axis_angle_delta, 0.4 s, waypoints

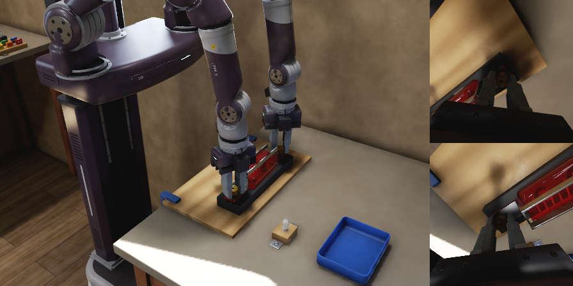R 413 -79 66, 0 0 -100, 40 91 0, 24. L 411 144 68, -1 0 -100, 75 66 -1, 24. Base. Camera 903 -773 723, -52 67 -53, 80 60 -3

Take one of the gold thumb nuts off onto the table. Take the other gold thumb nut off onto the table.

right position: -0.4 0.0 0.0; rotation: 0.01 0.01 1.00 51.8; gripper: 1.4
left position: -0.2 0.1 -0.1; rotation: 0.02 0.01 1.00 51.9; gripper: 1.4
base: 0.0 0.0 0.0
